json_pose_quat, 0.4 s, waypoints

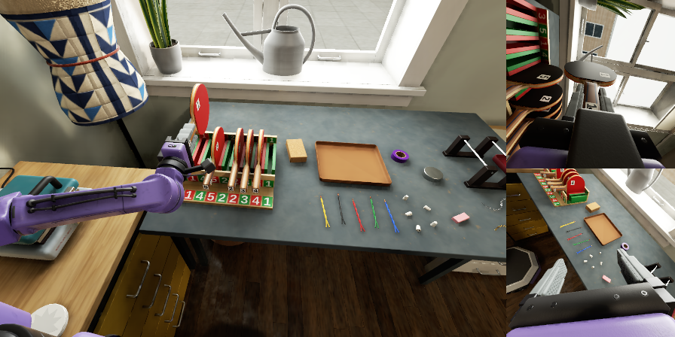R 446 -492 321, 53 60 -60, 85 -33 41, 94. L 580 282 246, 100 9 0, 0 0 100, 27. Camera 128 16 639, 67 13 -73, 20 -98 0
{"right": {"position": [0.446, -0.492, 0.321], "rotation": [0.067, -0.687, -0.575, -0.440], "gripper": 0.094}, "left": {"position": [0.580, 0.282, 0.246], "rotation": [0.479, 0.477, 0.522, 0.521], "gripper": 0.027}}

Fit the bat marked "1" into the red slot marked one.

{"right": {"rotation": [0.067, -0.687, -0.574, -0.440]}, "left": {"position": [0.576, 0.322, 0.144], "rotation": [0.474, 0.476, 0.522, 0.525], "gripper": 0.017}}
